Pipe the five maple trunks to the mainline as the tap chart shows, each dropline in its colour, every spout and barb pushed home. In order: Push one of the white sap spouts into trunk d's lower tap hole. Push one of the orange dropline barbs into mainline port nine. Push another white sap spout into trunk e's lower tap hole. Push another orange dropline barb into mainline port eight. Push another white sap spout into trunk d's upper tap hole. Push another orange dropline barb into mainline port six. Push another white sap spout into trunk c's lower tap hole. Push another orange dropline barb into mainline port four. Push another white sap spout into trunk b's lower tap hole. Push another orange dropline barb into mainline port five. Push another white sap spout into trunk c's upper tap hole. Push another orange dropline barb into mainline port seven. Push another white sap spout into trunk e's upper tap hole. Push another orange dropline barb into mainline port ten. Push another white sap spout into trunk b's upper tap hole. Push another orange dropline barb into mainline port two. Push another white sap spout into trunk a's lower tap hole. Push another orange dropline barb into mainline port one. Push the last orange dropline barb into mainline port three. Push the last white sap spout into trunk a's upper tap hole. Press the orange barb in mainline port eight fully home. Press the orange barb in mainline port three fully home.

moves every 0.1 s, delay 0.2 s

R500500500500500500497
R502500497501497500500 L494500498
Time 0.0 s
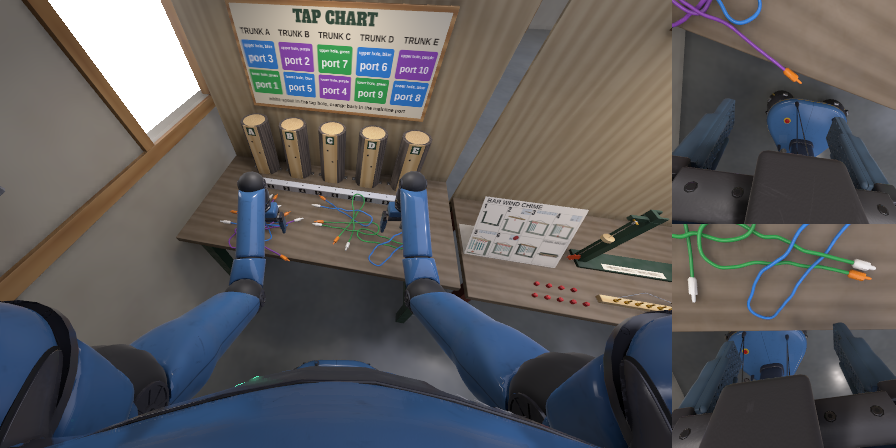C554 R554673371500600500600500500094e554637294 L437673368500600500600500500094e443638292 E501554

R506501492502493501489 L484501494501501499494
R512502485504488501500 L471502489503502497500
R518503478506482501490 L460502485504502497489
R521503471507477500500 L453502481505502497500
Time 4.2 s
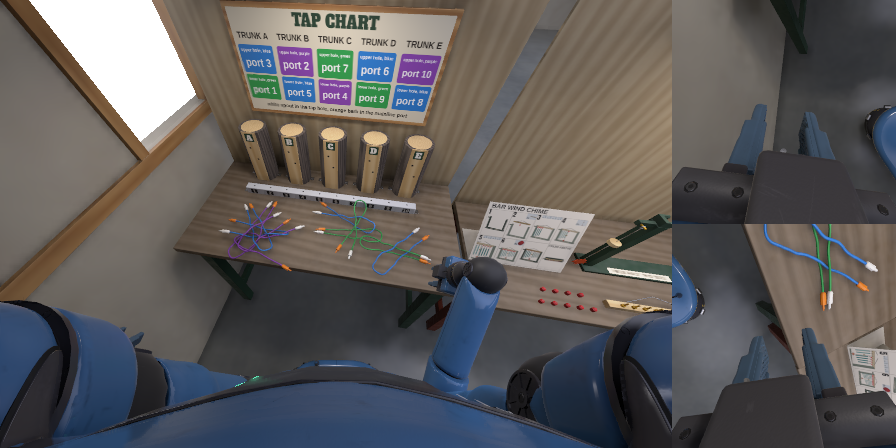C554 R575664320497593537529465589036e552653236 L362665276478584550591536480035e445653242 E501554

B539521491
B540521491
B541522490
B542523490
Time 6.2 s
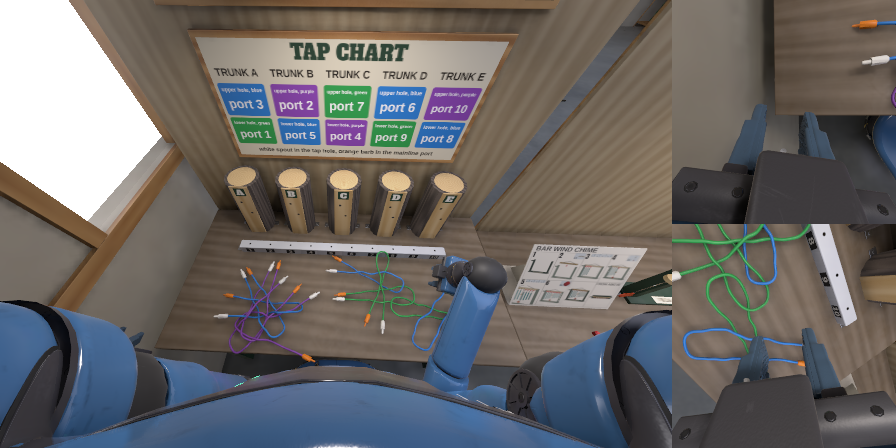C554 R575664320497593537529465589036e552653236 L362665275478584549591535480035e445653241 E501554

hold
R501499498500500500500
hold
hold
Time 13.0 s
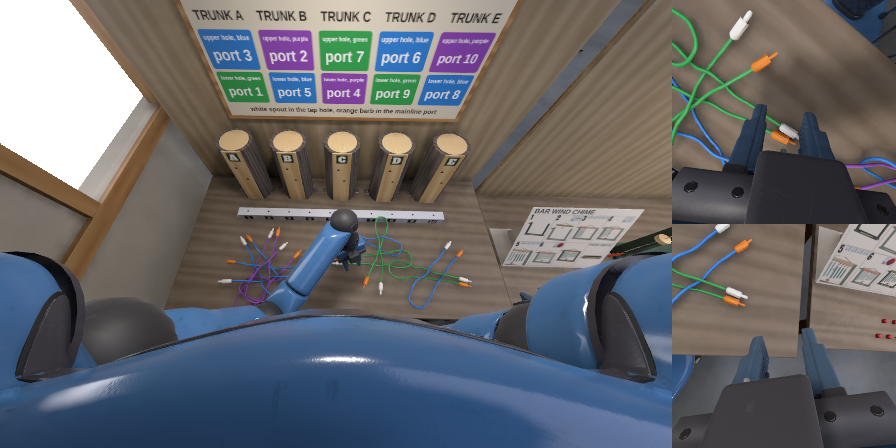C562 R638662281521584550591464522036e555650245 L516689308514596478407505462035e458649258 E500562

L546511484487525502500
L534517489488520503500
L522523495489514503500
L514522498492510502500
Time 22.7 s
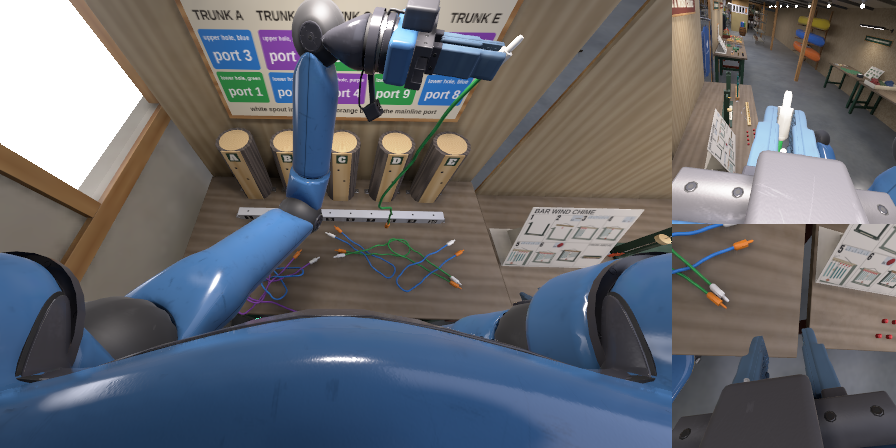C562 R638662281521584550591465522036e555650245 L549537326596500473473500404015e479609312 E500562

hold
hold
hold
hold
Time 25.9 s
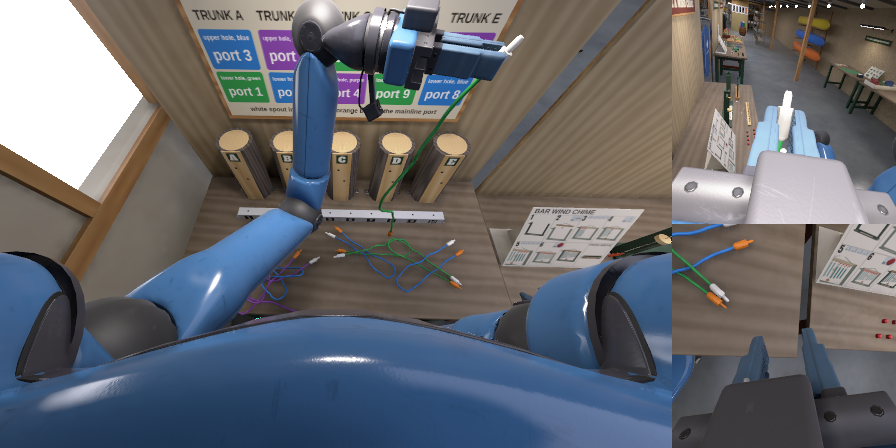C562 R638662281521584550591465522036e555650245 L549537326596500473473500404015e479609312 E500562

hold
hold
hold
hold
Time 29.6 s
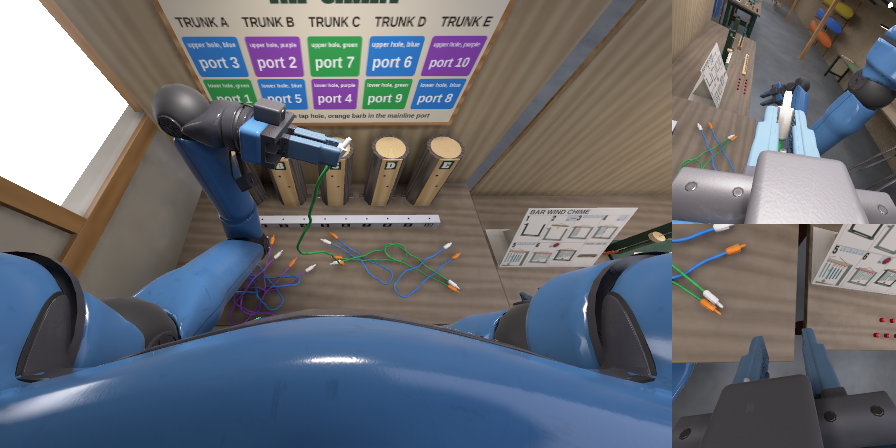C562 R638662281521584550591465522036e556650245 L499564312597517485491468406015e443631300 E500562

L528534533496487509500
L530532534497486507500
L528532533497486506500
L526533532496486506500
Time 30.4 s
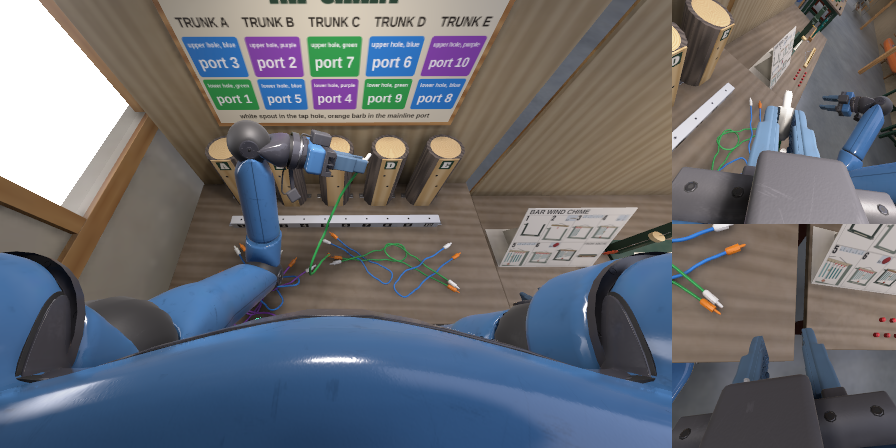C562 R638662281521584550591464522036e555650246 L515595337591538516533455417015e454640285 E500562

L519545524488485503500
L516547522487485502500
L514549520486485502500
L512549518485485502500
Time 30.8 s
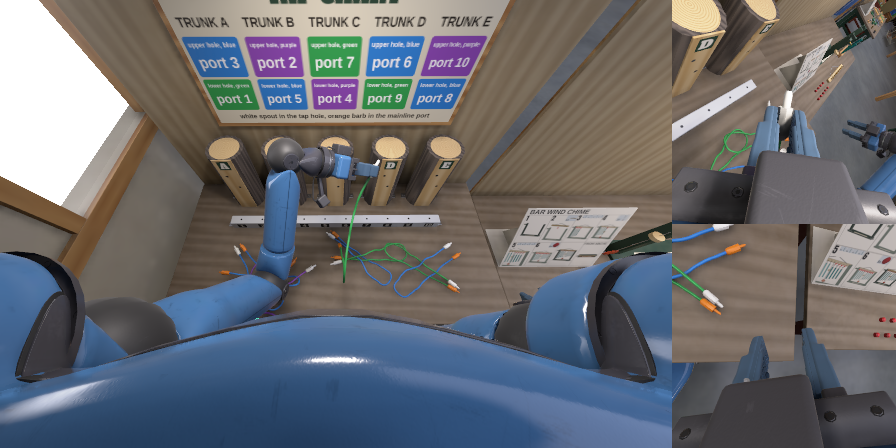C562 R638662281521584550591465522036e555650245 L524614349584546528552445434015e457643278 E500562

L511551517484485501500
L511552516484484501500
L511551516485484501500
L510550516486484501500
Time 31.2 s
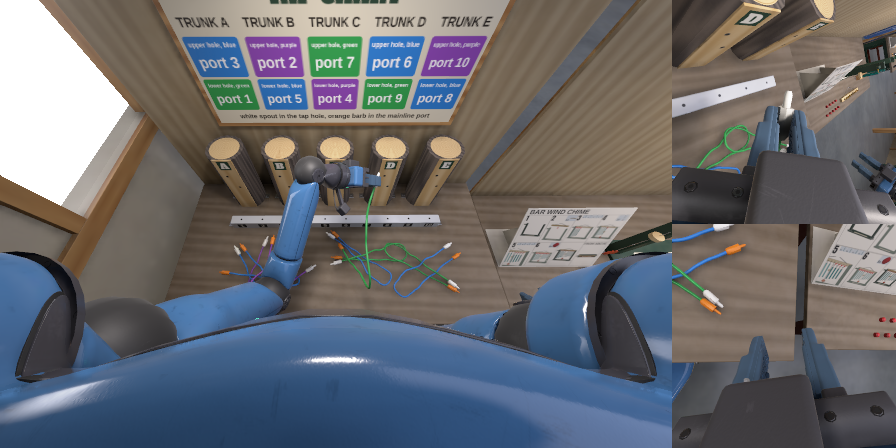C562 R638662281521584550591464522036e556650246 L530636357576555534565434461015e459644274 E500562

L508547516488486500500
L505543516491489500500
L504536516494492500500
L502532516497495500500
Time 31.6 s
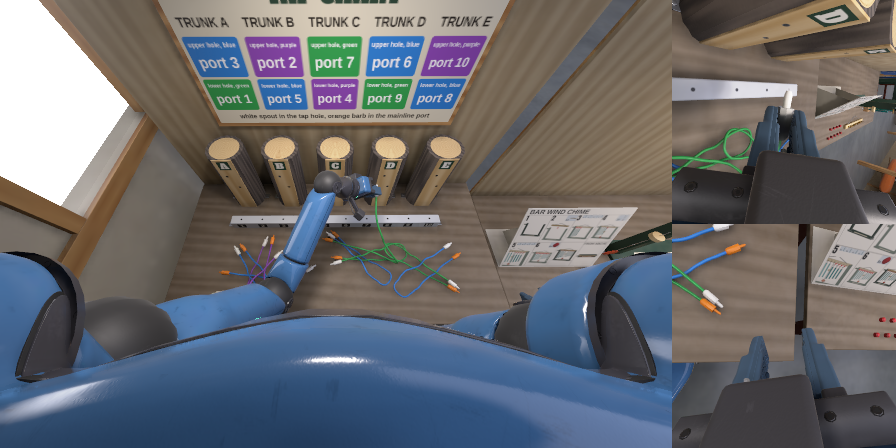C562 R638662281521584550591465522036e555650245 L534658364568563537571430491015e461644273 E500562

L501530516
L500527516
L500522513500499500500
L500516510
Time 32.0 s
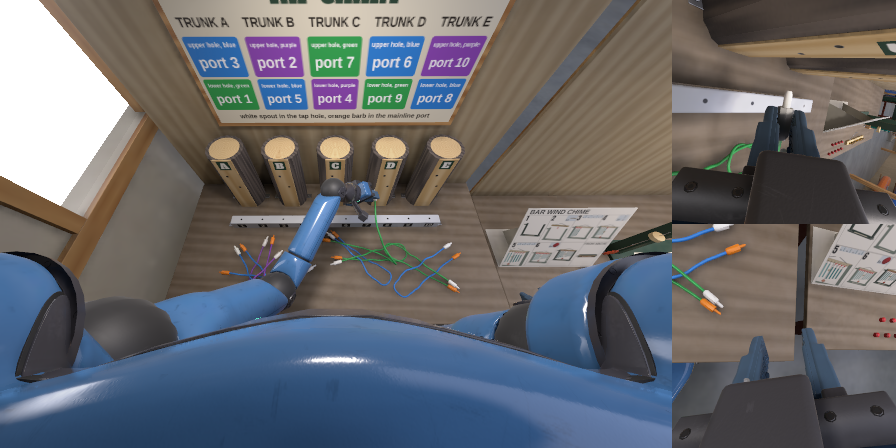C562 R638662281521584550591464522036e555650245 L535674371565566538571429501015e462643277 E500562

L499507505
L499502501
hold
hold
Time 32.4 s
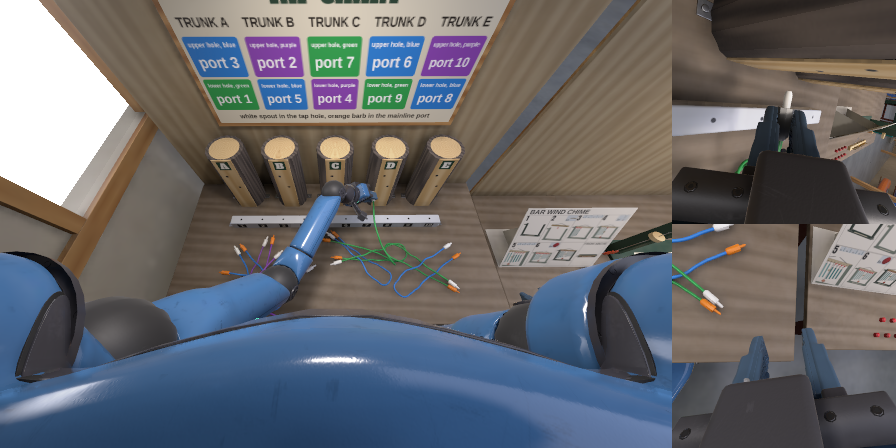C562 R638662281521584550591465522036e555650245 L535681375565566539571429501015e463641280 E500562

hold
L510500501
L521501503
L529502504
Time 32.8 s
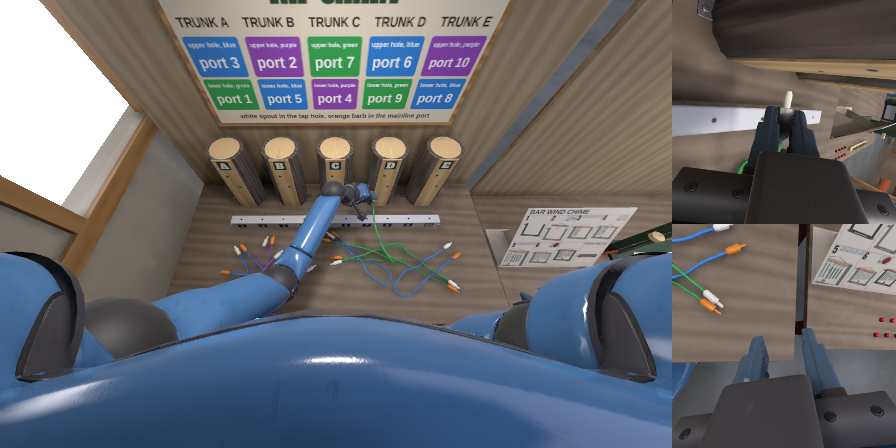C562 R638662281521584550591465522036e555650246 L535681376565566539571429501015e463641280 E500562

L532503504
L526501506
L516500509
L506500511
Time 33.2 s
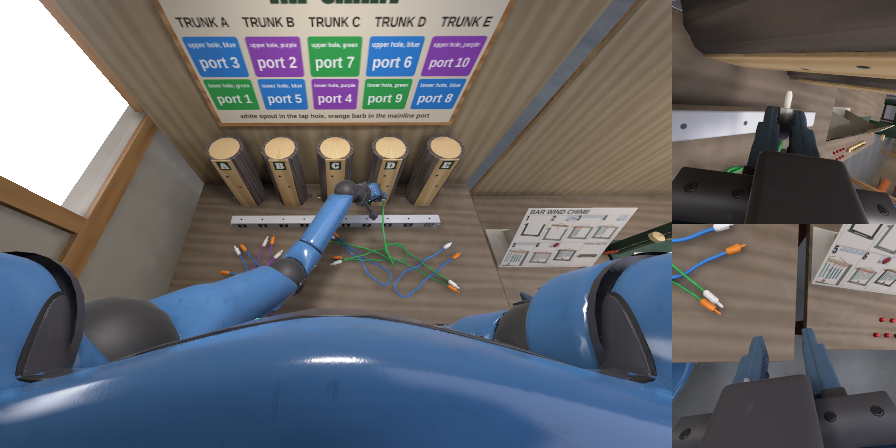C562 R638662281521584550591464522036e556650245 L544682377565566539571429502015e469637285 E500562

L501499511
L499499510
L499500509
L499500505
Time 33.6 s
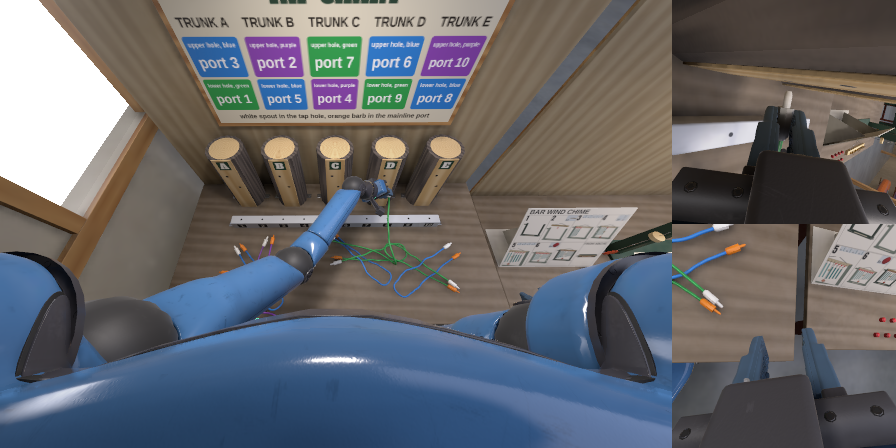C562 R638662281521584550591465522036e555650245 L550682382565566539571429501015e473633290 E500562

L500499503
hold
hold
L500499506
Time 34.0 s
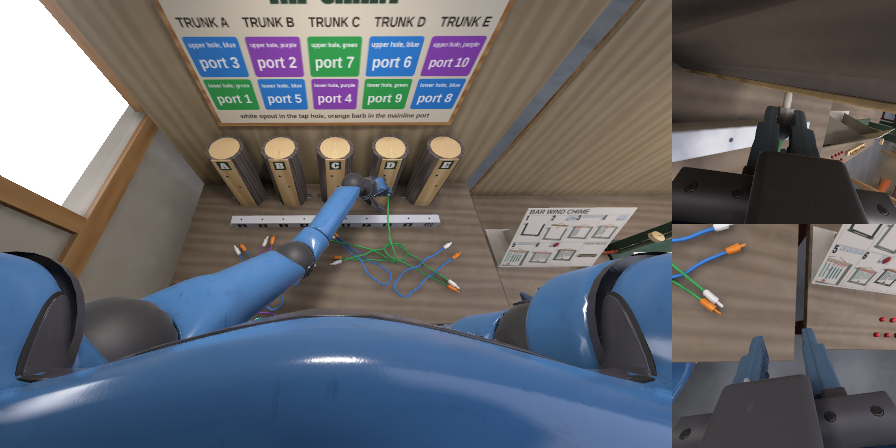C562 R638662281521584550591465522036e555650246 L550683384565566538571430502015e474631293 E500562

L500499509
L500499512501499499500
L501499515
L501499518
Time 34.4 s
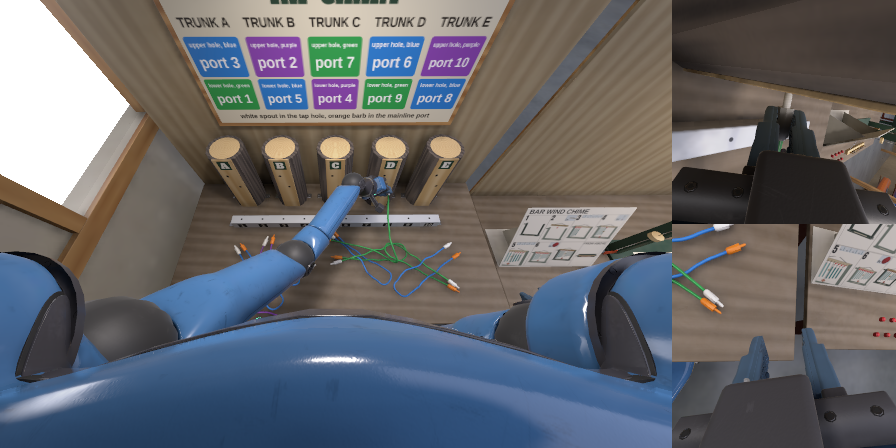C562 R638662282521584550591464522036e556651247 L550683385565566537571430502015e474630295 E500562

L501500520
L501500521
L502500521
hold
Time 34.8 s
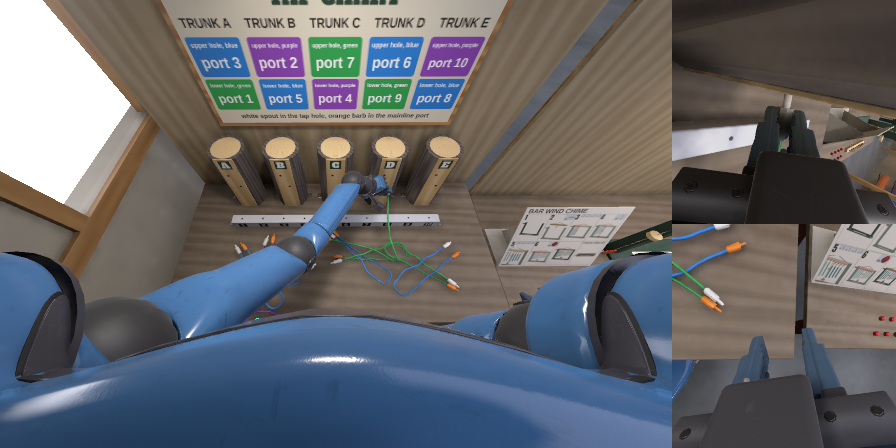C562 R638662282521584551591464522036e556651248 L551683387566566536571429502015e475629298 E500562

hold
L500499518
L500498515
L499498512
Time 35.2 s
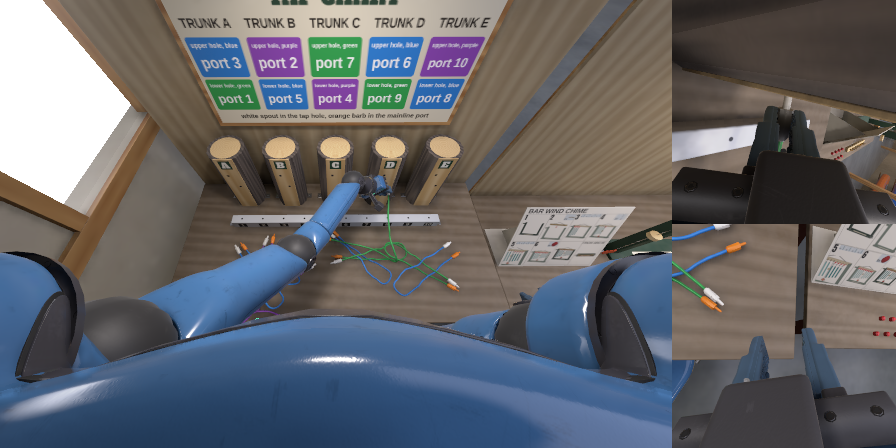C562 R638662282521584551591464522036e556651248 L551683387566567536571429502015e475628298 E500562

L499498511
L499497510
hold
hold
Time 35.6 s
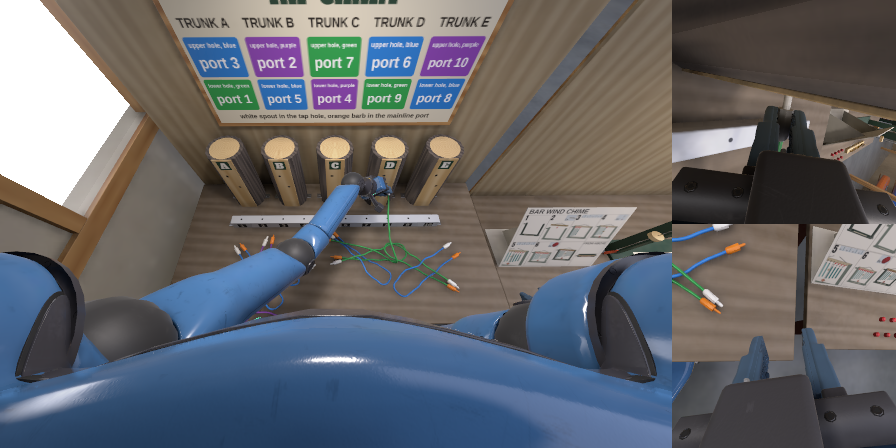C562 R638662282521584550591465522036e555651247 L550683385565566537571429501015e474630295 E500562

L499497509
L499497507
hold
hold
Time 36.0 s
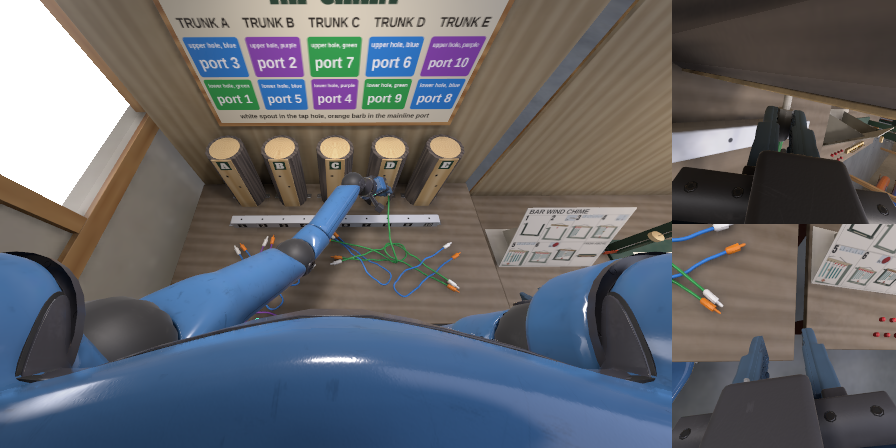C562 R638662282521584550591465522036e555650246 L550683385565566537571429502015e474630295 E500562

hold
hold
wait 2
L499497506
L499498506
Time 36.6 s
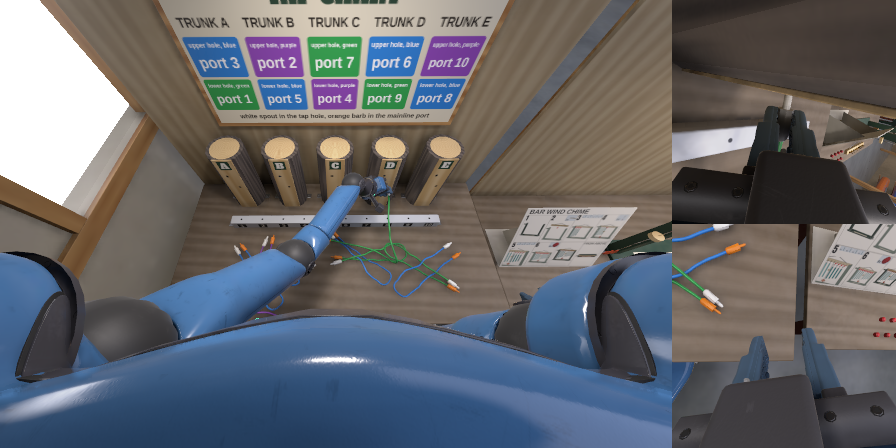C562 R638662281521584550591465522036e555650246 L550683384565566537571429502015e474630294 E500562

L499498505
L498498505
L497497505
L498497505
L499497505
L499497504
L500497504
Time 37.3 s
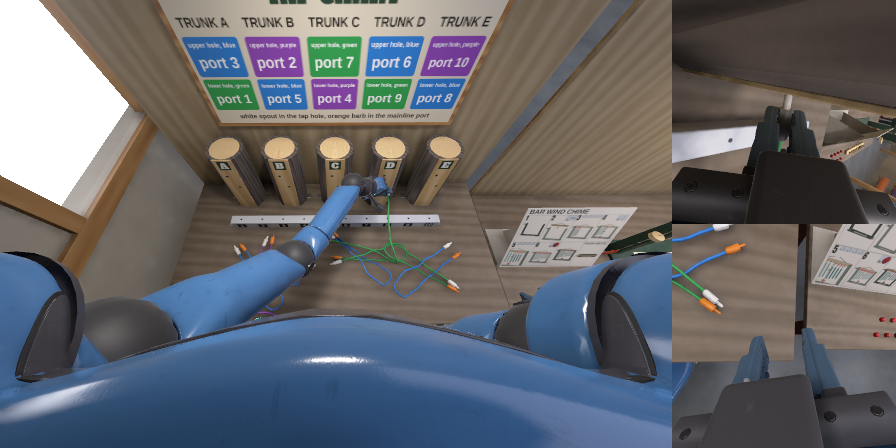C562 R638662281521584550591465522036e555650246 L550683384565566538571429502015e473631294 E500562

L501497505
L502499505
L502500504
L503500504
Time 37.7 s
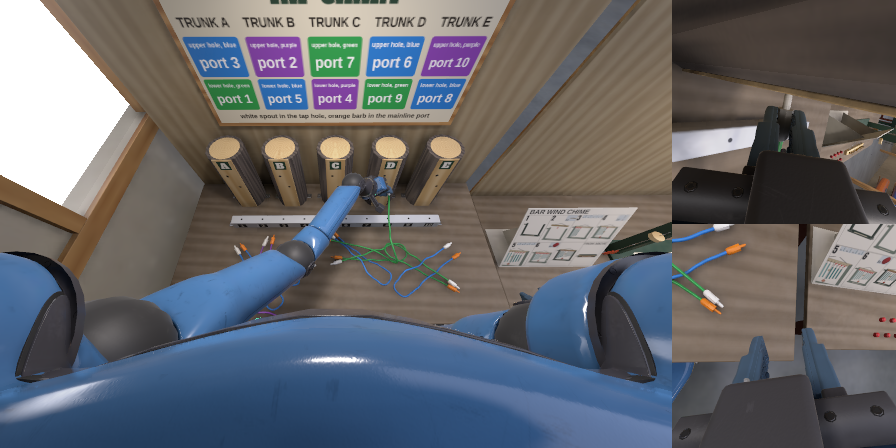C562 R638662281521584550591464522036e556650246 L551683384565566538571429502015e474631293 E500562

L503501504
L502502504
L500502504
L498502504
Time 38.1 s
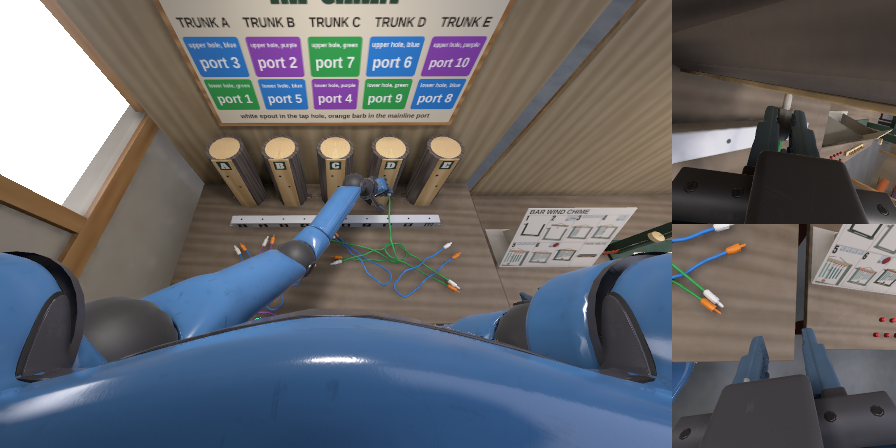C562 R638662281521584550591464522036e556650246 L551683384565565538570429502015e474631293 E500562

L497502503
L496502503
L498499503
L499499502
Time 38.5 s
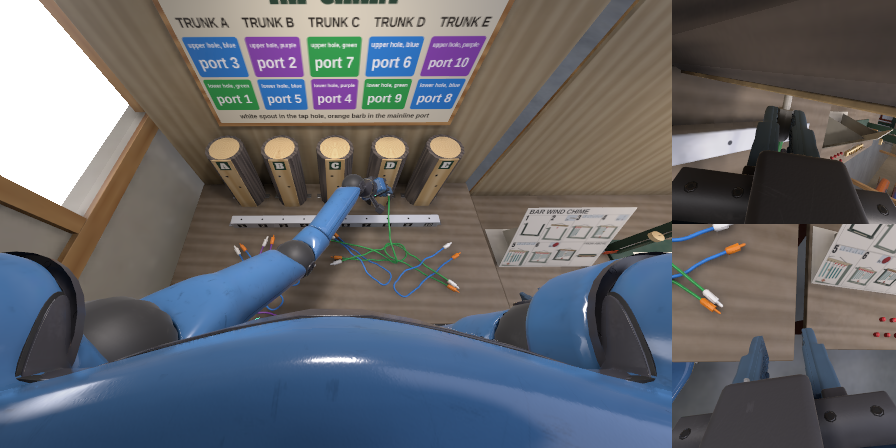C562 R638662281521584550591465522036e555650246 L550684385565565539570429501015e474631293 E500562

L499499502
L499499503501499500500
L498498504502499499500
L499498505
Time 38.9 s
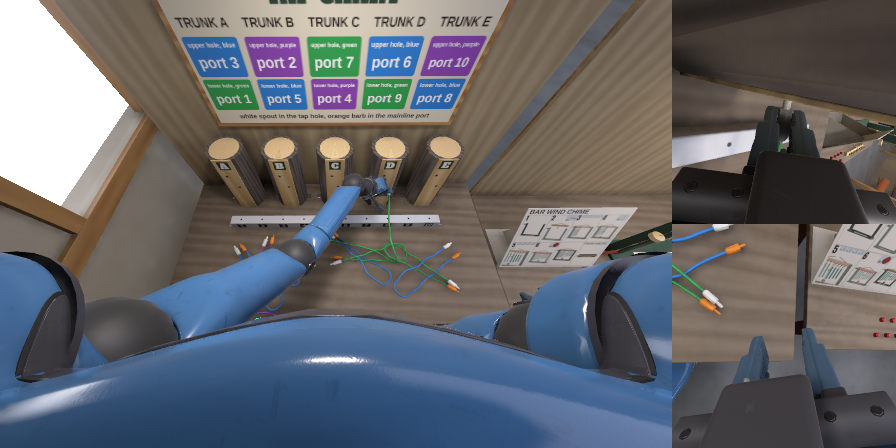C562 R638662281521584550591465522036e555650246 L551684385565565539570429501015e474630294 E500562

L499498506502498500500
L499498506
L499498506
L499498507501498499500
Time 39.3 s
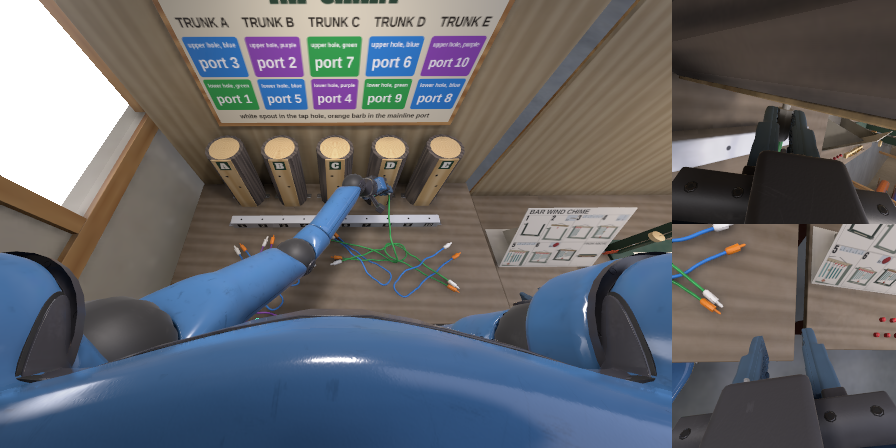C562 R638662281521584550591465522036e555650246 L551684386565564540570429501015e474630294 E500562

L499498508502498499500
L499498509
L499498510
L499498511
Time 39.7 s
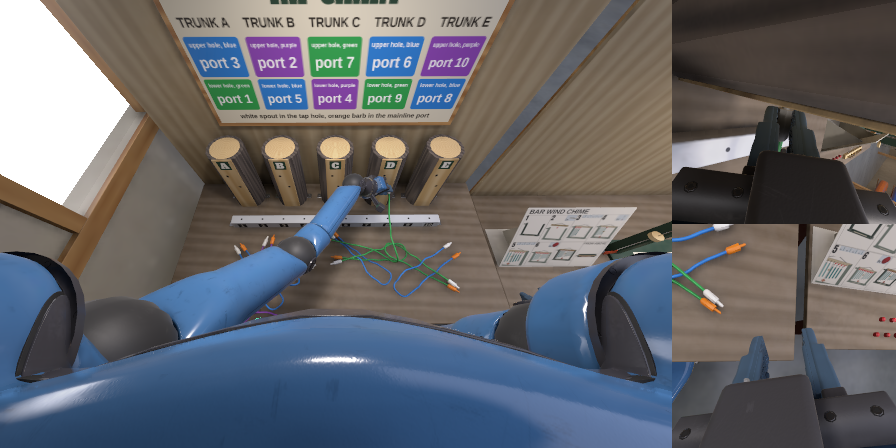C562 R638662282521584550591464522036e555650246 L551684387565564540570428501015e475629296 E500562

L499498512
hold
hold
L499498513501498499500
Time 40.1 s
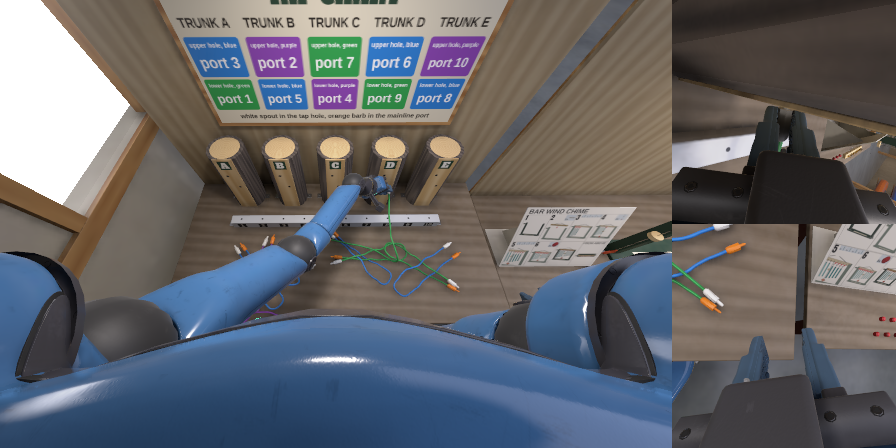C562 R638662282521584550591464522036e555651247 L551684388565564540570428501015e475629297 E500562

L500502503500500500500
hold
hold
hold
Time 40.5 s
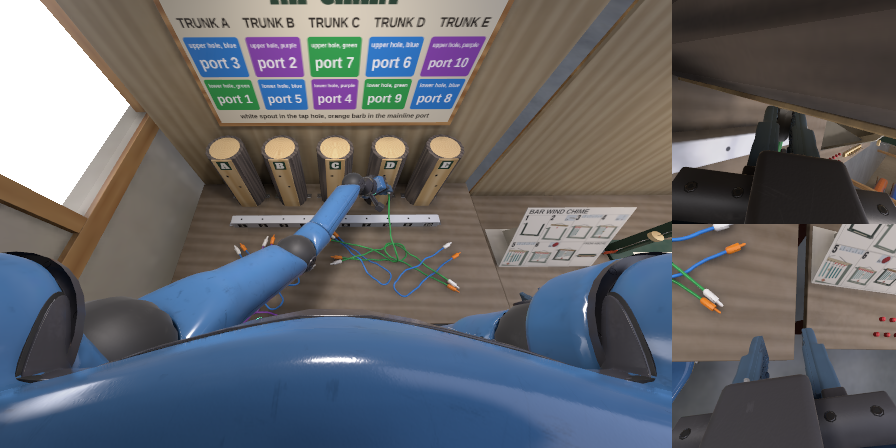C562 R638662282521584550591465522036e555651246 L551684387566564539570428501015e475628296 E500562

hold
hold
hold
L499503503
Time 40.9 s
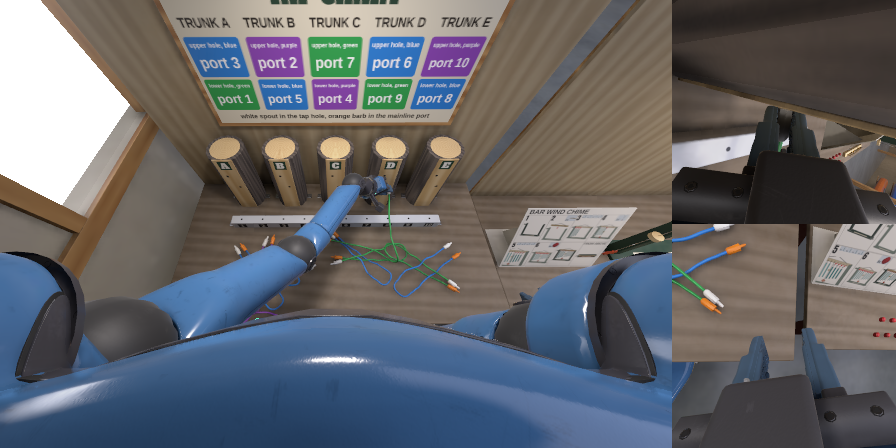C562 R638662282521584550591464522036e556650246 L551684387566564539570428500015e475629296 E500562

L498504502
hold
hold
L498504501
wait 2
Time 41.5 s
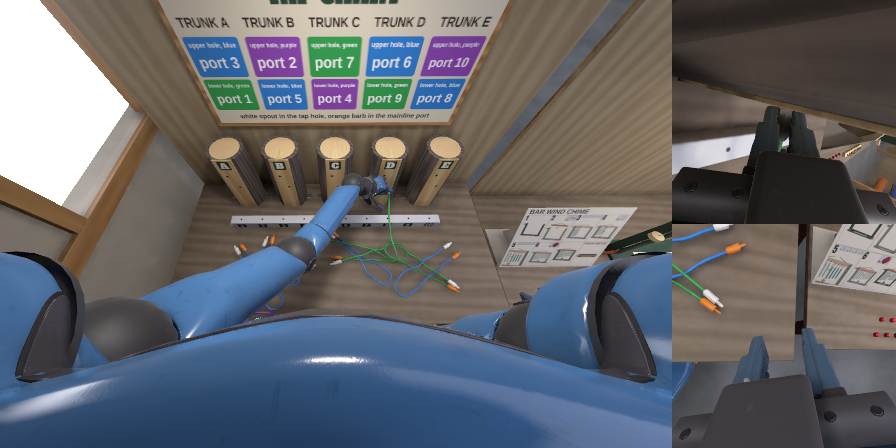C562 R638662281521584550591465522036e555650246 L551684387566564540569428500015e474629295 E500562

L500502501
L502500501
hold
L502500502
hold
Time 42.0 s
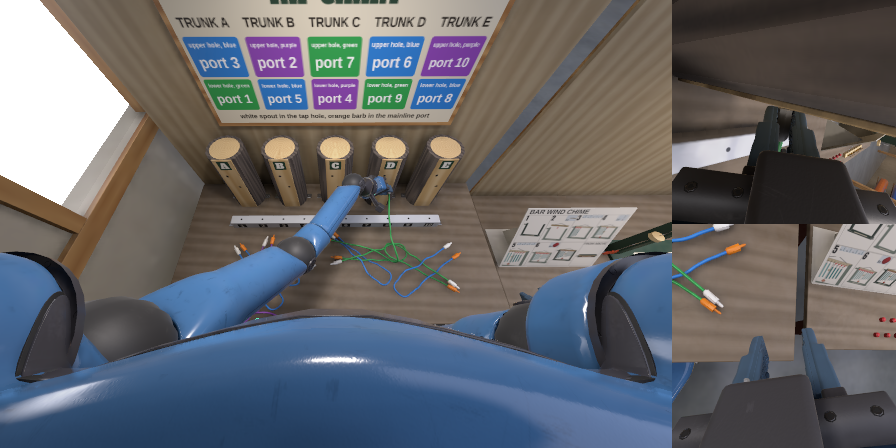C562 R638662281521584550591464522036e556650246 L551684387566564540570428501015e475629295 E500562

hold
hold
hold
L501501501
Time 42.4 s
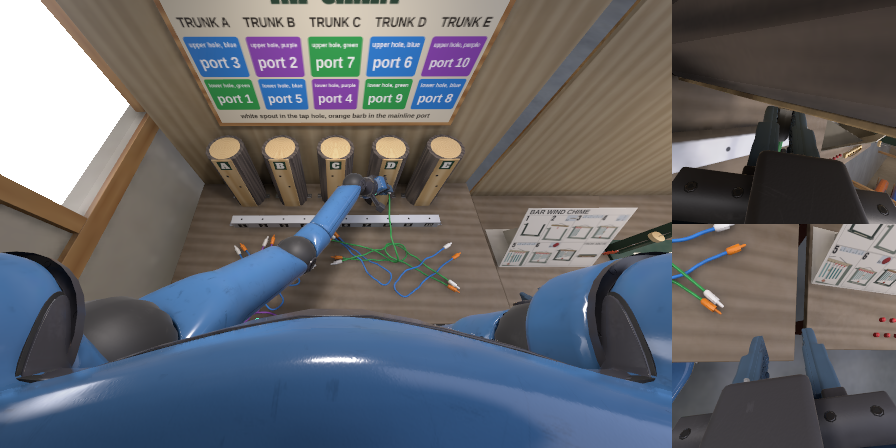C562 R638662281521584550591464522036e556650246 L551684387565564540570429501015e475629295 E500562

L500502501
L500502501500500500500
hold
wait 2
L500502500500500500511
